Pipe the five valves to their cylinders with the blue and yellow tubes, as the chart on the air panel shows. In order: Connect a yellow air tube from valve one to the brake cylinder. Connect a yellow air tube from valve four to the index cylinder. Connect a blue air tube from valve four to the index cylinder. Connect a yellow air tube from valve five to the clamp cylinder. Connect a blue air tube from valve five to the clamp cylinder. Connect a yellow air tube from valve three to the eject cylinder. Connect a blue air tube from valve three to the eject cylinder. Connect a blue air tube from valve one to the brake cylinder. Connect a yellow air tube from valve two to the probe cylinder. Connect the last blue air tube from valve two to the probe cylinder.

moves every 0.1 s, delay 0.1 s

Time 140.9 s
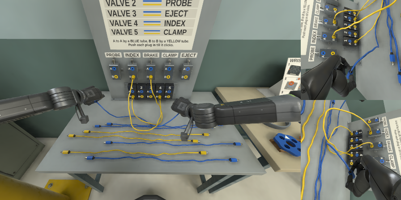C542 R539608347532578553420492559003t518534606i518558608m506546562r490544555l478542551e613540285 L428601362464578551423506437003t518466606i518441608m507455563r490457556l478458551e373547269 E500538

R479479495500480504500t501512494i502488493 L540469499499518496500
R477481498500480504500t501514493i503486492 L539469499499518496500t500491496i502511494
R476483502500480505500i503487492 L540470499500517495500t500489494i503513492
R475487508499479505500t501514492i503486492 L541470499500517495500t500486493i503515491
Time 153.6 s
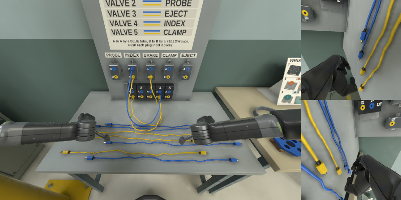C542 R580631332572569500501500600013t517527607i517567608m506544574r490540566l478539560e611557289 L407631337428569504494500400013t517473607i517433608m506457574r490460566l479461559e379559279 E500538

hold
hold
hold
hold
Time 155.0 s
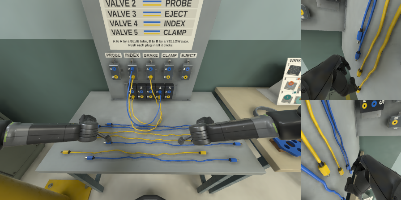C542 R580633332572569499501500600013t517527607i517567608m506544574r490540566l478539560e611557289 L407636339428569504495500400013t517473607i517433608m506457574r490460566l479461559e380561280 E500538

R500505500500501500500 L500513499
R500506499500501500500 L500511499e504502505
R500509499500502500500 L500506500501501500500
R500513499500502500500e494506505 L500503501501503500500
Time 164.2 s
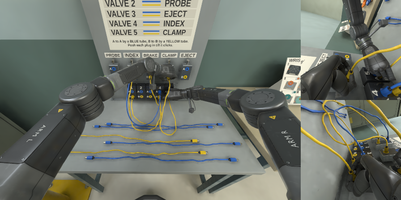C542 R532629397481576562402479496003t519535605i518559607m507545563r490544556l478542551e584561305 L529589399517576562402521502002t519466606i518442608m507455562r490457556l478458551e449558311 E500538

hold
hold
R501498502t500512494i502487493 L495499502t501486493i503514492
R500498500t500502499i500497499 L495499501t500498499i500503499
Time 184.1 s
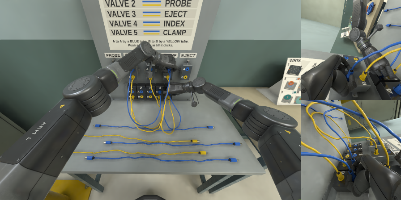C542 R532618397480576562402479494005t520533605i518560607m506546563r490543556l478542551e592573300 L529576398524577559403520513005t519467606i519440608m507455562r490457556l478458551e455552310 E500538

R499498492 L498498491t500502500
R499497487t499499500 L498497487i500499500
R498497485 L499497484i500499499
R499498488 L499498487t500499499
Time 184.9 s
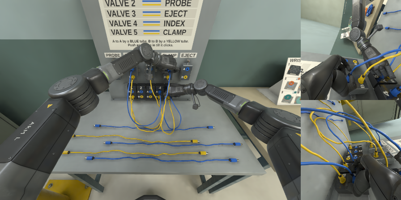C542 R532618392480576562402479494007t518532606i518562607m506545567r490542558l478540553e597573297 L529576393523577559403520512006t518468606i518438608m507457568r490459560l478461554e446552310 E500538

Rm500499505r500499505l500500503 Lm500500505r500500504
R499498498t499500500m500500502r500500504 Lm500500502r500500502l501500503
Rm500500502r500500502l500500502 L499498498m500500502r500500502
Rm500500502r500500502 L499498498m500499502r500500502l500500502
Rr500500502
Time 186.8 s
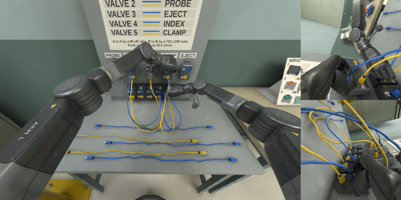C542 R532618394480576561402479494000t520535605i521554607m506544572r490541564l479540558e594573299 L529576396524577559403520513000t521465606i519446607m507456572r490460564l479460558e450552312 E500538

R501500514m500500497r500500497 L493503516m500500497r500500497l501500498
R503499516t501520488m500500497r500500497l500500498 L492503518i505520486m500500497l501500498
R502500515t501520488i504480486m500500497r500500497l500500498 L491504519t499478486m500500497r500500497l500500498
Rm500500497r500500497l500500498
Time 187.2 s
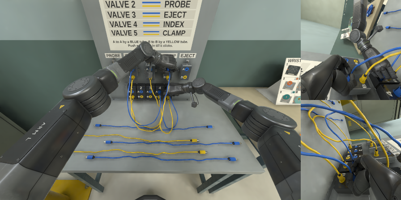C542 R532618397479576561402479493000t520538604i520554607m506544568r490540560l479540554e591574303 L530576399525577558403520514000t522464605i519446606m507456568r490460560l479460555e457552312 E500538

R503498514 Lm500500497r500499497l500500498
Rm500500497r500501497l500501498
Lm500500497r500499498l500499498
hold
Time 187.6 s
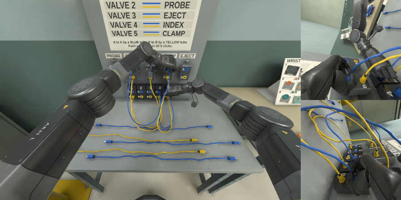C542 R531618398479576561403479492000t520538604i519554607m506544565r490541557l478541552e590575303 L530576399525577558403520515000t522464605i519446606m507456565r490459558l478460553e459552313 E500538

Rm500501498r500501498l500501498 Lm500499498r500499498l500499498
hold
R504498512t500517491i503483489m500501500r500501500l501500500 L490504514t499481489i503517489r500499500
R503498509t499507497i501494496m500499505r500499504l500499501 L490504510t498491496i501506496m500501504r500500503l501501503
R503498505t498495502i499507500m500498508r500498508l501498505 L490504505t496503501i499492501m499501508r500501508l501502507
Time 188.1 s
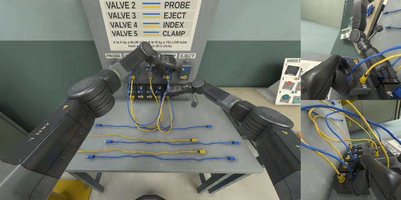C542 R531618397479576561403479493000t520538604i520554606m506544565r490542557l478541551e591575303 L530576399525577559403520514000t522464605i519446606m507455564r490458557l478459552e457552312 E500538

R503498501t497491503i498512501m500500506l501498507 L491504500t496508501i498488502m499500507e472500503
R503494497t497488504i498513502m500500506 L492499496t495510502i498488503
R503489493t496488505i497512503r500500502l500499504e514489494 L493491491t496510502i498490503m500500502r500500502l500500502
R503483485t499496500i498507502r500500502l500500502 L493484483t498503500i498492502m500500502r500500502
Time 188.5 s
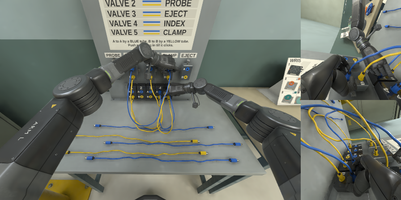C542 R533616393480576562402479494016t517525608i517569608m506543574r490540565l479539559e596573297 L527575394523577559403520512015t517474607i517432608m506456572r490459565l479461559e447551310 E500538

R504478476t500500499i500499500 L493480471t500501500i499496501m500501503l500500501
R504477466 L493484459500498500500t501499500i500502500
R502477458 L493491449500495500500i501504500e455475492
R500480453t500501500 L492500446500492501500e459462487
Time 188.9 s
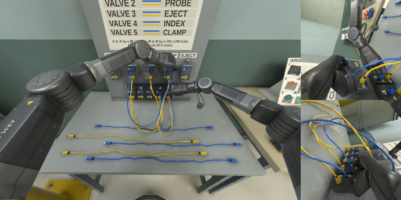C542 R534609382480576562402479494014t517526607i517567608m506543574r490540566l479539560e607566291 L525570382521577560402520509014t517473607i517432608m506457574r490459566l479461559e431544309 E500538

R499482454 L489505447499489502500e469453482
R500483456e524478477 L483508452498487502500e473465482
R501485456499502499500 L471513458498485502500e469484485
R501486459500505499500 L461515466499484502500
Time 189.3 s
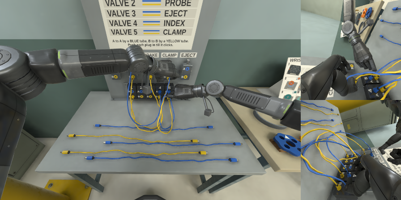C542 R535602363482576562402480496013t517527607i517567608m506543574r490540566l479539560e617557281 L516575362507578562402516491013t517473607i518433608m506457574r490459566l479461559e418531303 E500538

R499491468500508498500 L460513477500486502500
R500496479499509498500e504469491 L465511487500489501500
R501497486499510498500e500473495 L469510493499490501500
R502500485498511499500e503488494 L468512493499489502500
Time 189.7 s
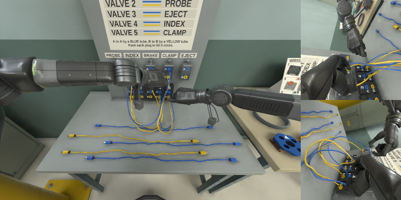C542 R536600355491577564402482508013t517527607i517567608m506543574r490540566l479539560e621544276 L502579357496578562404515475013t517473607i518433608m506457574r490459566l479461559e408533299 E500538

R502499483499513498500e507502493 L463513491499488503500
R504501482499515498500 L458515489499487503500
R507502482500517498500 L452517488500485503500
R508503482500519497500 L447518488500484503500e473509483
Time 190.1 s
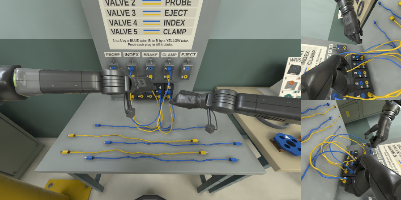C542 R538601349504577563404484525013t517527607i517567608m506543574r490540566l479539560e624548273 L487584353484578560409512461013t517473607i518433608m506457574r490459566l479461559e398536294 E500538

R510506482500520497500 L445520488500483503500e472509481
R510507483500520497500 L444520488499483503500e473511480
R511510484499520497500 L445521487499483503500e475513480
R511510485499519497500 L445519487500483503500e475512478
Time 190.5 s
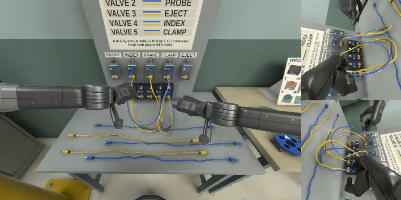C542 R544604342525577558415489552013t517527607i517567608m506543574r490540566l479539560e624554273 L463594349466577554421508439013t517473607i518433608m506457574r490459566l479461559e387541286 E500538

R511512485499519497500 L445519487500482503500e476511478
R512512485499519496500 L446519487499482503500
R512512486499519496500 L446520487499483504500
R512512486499519496500 L446520488500483504500
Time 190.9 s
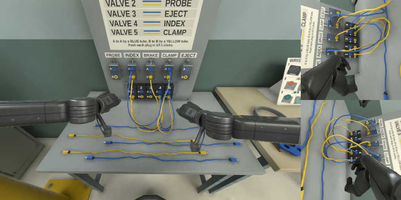C542 R549610337542577549431493572013t517527607i517567608m506543574r490540566l479539560e622557277 L441602344452576544437505422013t517473607i518433608m506457574r490459566l479461559e378546277 E500538

R512513486499520496500 L445520488500483504500
R512513486500520496500 L445519488500483503500e485510475
R512513487500519497500 L446520487499483503500
R512514486499519497500e484506517 L446519487500483503500
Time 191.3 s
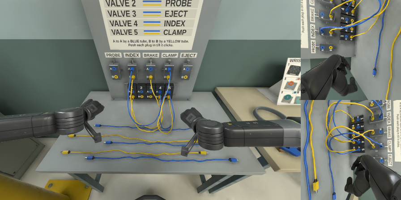C542 R554614331555575537449495586013t517527607i517567608m506543574r490540566l479539560e617561283 L422609339442574533454503411013t517473607i518433608m506457574r490459566l479461559e371551267 E500538

R512514487499519497500e483505517 L447519487500483503500
R511514488499519496500 L447519488500483504500
R510516489499519496500 L449521489499483503500
R509517490499520496500 L453522489499484503500
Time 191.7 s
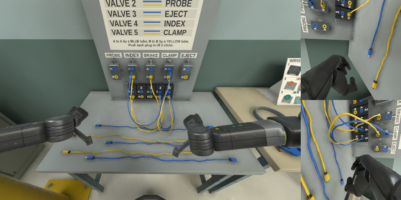C542 R559620326565573520472498596013t517527607i517567608m506543574r490540566l479539560e611565289 L401617334433572518475501403013t517473607i518433608m506457574r490459566l479461559e367555258 E500538

R508518492499520497500 L462524491500486503500
R506519493499519497500e480512514 L472526493500488503500
R504521495499515497500e481508513 L484526496500492502500
R503520498500510498500e484505510 L494524499500495501500
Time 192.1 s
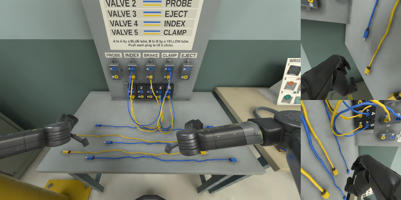C542 R561628323571570503497500600013t517527607i517567608m506543574r490540566l479539560e603570294 L388627331429570506491500400013t517473607i518433608m506457574r490459566l479461559e367558257 E500538

R502514499500505499500e491503506 L499516499
R501505499500502500500
L502499499
hold
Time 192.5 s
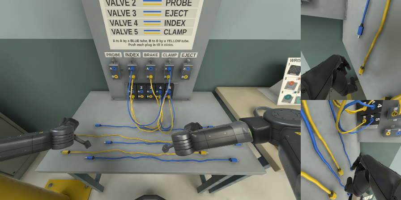C542 R562631322572570499502500600013t517527607i517567608m506543574r490540566l479539560e601571295 L388631331428570505493500400013t517473607i518433608m506457574r490459566l479461559e368559259 E500538

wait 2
R501500500
R502500500 L502499501
Le502498504
R502500500
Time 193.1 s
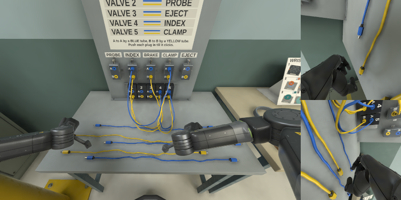C542 R562631323572570499501500600013t517527607i517567608m506543574r490540566l479539560e601571295 L388631332428570505493500400013t517473607i518433608m506457574r490459566l479461559e368559260 E500538

hold
R501500499 L501499499
hold
R501500499 L501499499500499500500
R500506500 L501501499
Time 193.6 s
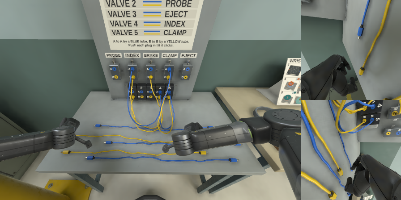C542 R562632323572570499501500600013t517527607i517567608m506543574r490540566l479539560e601571295 L389631332428570505493500400013t517473607i518433608m506457574r490459566l479461559e368559260 E500538

R500512501 L502503500500498500500
R500515501 L502504500
R500515501500501500500 L502504500500498500500
R500514500 L502504499
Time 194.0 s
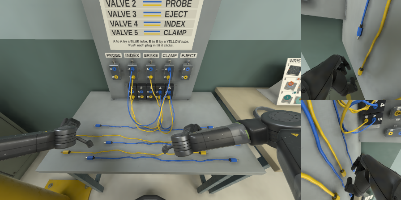C542 R562637323572570499502500600013t517527607i517567608m506543574r490540566l479539560e600574295 L389633332428570503496500400013t517473607i518433608m506457574r490459566l479461559e369560262 E500538

R501511500500499500500 L502505499500498500500
R501506504500493500500 L502509499500497501500
R501503508500489500500 L502513499500496501500
R501503507500491500500 L502516499500497500500
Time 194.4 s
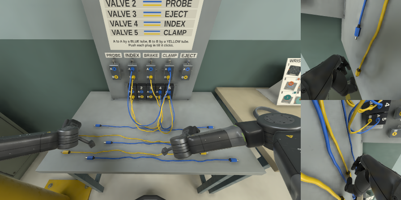C542 R562640325572569504495500600013t517527607i517567608m506543574r490540566l479539560e601575295 L389637332428569500500500400013t517473607i518433608m506457574r490459566l479461559e371561265 E500538

R501504503 L502514499
R501505500 L501511499
R501505499 L501507499e503502505
L501504499e502499504
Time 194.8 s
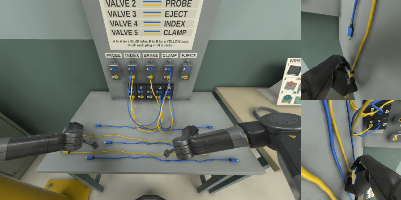C542 R562642326572569506491500600013t516527607i517567608m506543574r490540566l479539560e601575295 L390642331428570499501500400013t517473607i518433608m506457574r490459566l479461559e372563268 E500538

hold
Rt501500500i500499500 Lt500501500i500501500
Rt502500500 Lt500499499i500504498m500500499r500500499l500500499
Lt501496498i501506497m500500497r500500497l501500497
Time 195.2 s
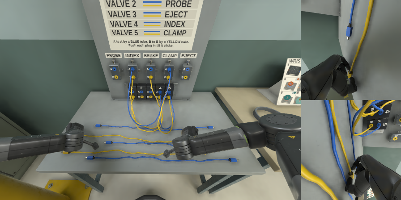C542 R562642327572569506491500600013t516527606i517567607m506543574r490540566l479539560e601575295 L390642332428570500501500400012t517472606i518435607m506457573r490459565l479461559e372563268 E500538

Rt501505500i500495500 Lt501489496i502512495
Lt502482493i503517492m500500497r500500497l501499497
Lt502481492i503517492m500500497r500500497
Ri500495500 Lt503481491i504517491m500500497l500500498
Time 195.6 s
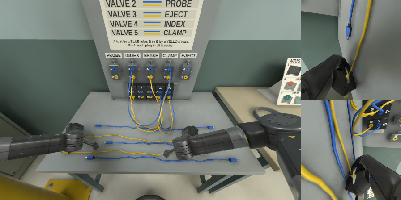C542 R562642327572569506491500600008t516531606i518563607m507543574r490540566l479539560e601575295 L390642332428570499501500400002t517466605i519440606m506457569r490459561l479460555e372563269 E500538

Li504518490m500500497r500500497l500500498
Rt501502500i500495500 Lt503483490m500500497l500500498
R501502499500500500500t501499500i500499500 Lm500500497r500499497l500499498
R501502499t502509496i502491496m500500498r500500498l500500498 Lm500500497l500499498
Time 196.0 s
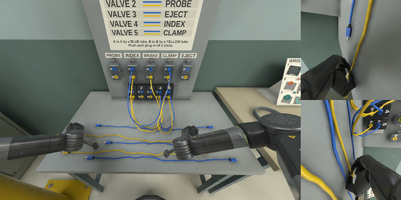C542 R562642327572569506491500600006t516531607i518560608m507543574r490540566l479539560e601575295 L390642332428570500501500400001t518465605i518440606m506457566r491459559l479460553e372563268 E500538

Rt503518490i503483490m500500497r500500497
Rt504522487i504480487m500500497r500500497l501500497 Lm500499498r499499498l500499499
Rt504522487m500500497r500500497
Rt504522487i503480487m500500497r500500497l501501498
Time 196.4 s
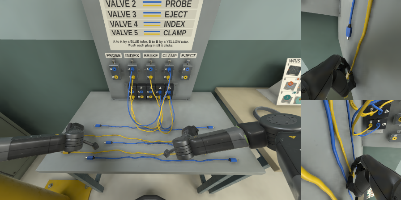C542 R562642327572569507491499600003t516533606i519559607m507543570r490540562l479539557e601575295 L390642332428570499501500400002t518465605i518440606m506456563r490458556l478459551e372563268 E500538

Rm500500497r500500497l500500498
Ri504479487m500500497r500500497l500500498
hold
Rt504523485m500500497r500501497l500501498
hold
